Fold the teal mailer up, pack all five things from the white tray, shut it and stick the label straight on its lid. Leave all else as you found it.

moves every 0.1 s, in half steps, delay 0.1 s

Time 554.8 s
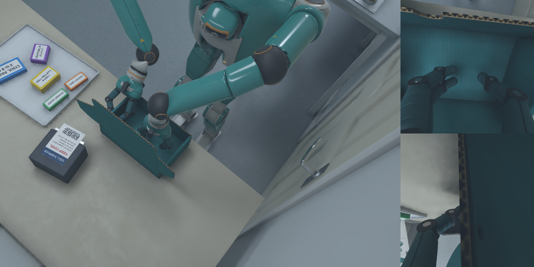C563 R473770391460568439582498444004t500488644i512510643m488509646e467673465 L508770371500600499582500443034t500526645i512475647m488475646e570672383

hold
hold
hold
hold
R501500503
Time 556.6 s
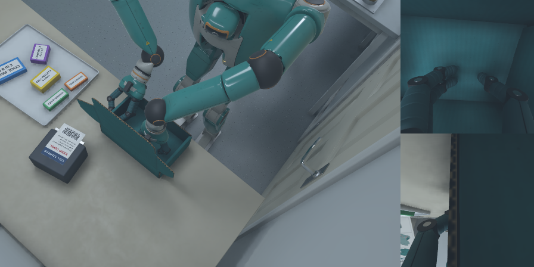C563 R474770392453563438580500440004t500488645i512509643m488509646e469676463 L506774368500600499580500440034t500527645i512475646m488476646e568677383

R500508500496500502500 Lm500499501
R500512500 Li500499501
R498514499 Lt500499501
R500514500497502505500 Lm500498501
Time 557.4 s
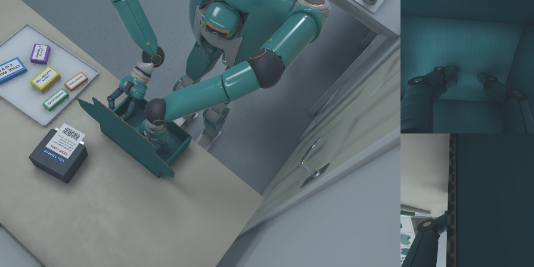C563 R473771392453563438580500440004t500489644i512510643m488509646e468676463 L507774368500600499580499440034t500526645i512475646m488476647e568677383

R501518498
R501520498495500504500 Li500498501m500497501
R500522500
R500524500494500506500
R500526500
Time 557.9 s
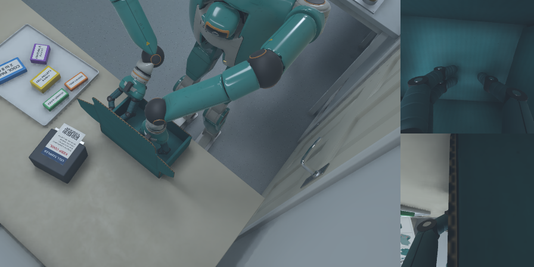C563 R473771392453563438580499440004t500489644i512509643m488509646e468677463 L507774368500600499580499440034t500526646i512475647m488475647e568677383

R500528500
hold
hold
Rt500510495i500496498m500491496
R500528500t500500501i500499500m500499500
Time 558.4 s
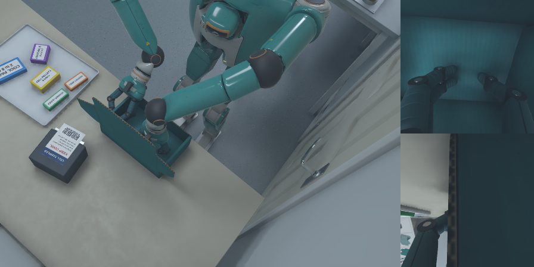C563 R474771392453563438580499440004t500488644i512510643m488509646e468677463 L507774368500600499580499440034t500526646i512475647m488475647e568677383

Rt500499500i500501500m500502500
Rt500498500i500503500m500503500 Lm500497500
Rt500497499i500504500m500504500
R498526499492502509500i500504500 Li500498501
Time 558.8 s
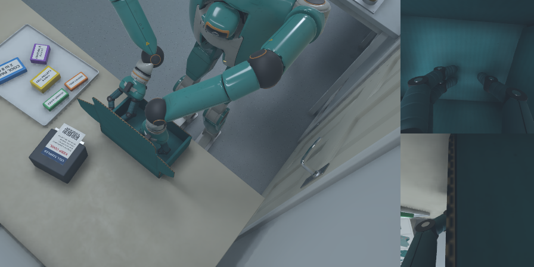C563 R474771392455564438580499440010t500485645i512512643m488512646e468676463 L507774368500600499580499440034t500526646i512475647m488474647e568677383

Ri500502500
Rt500499500i500500501m500504500
R497526501t500498501i500501502m500505500
Rt500498501i500503503
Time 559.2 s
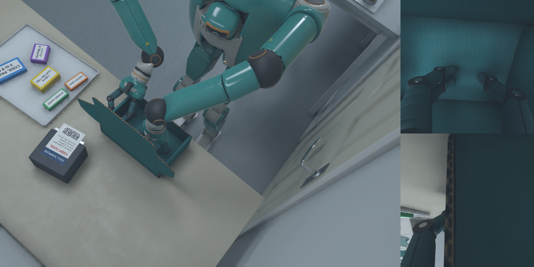C563 R474771392454564438580499440015t500483645i512514644m488516647e468677463 L507774368500600499580499440035t500526646i512475647m488473647e568677383

Rt500498501i500504502
Rt500498500 Lm500500501
Ri500502501
R497528501t500499500 Lm500501501
Lm500501500
Li500497501
Lm500501500
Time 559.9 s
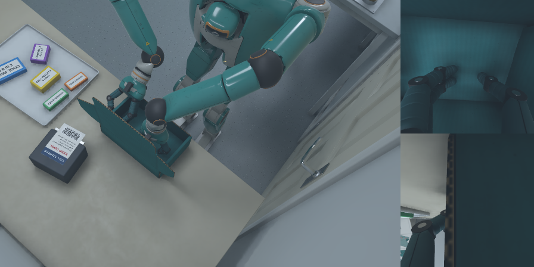C563 R474771392454564438580499440021t500480645i512518647m488518647e468677463 L507774368500600499580500440035t500526646i512475647m488474647e568677383

Lm500502500
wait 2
R497520501494502506500
R498512499498502503500 Lm500503500
R498500499498500503500e506498494
R498486499499500502500 L501514498
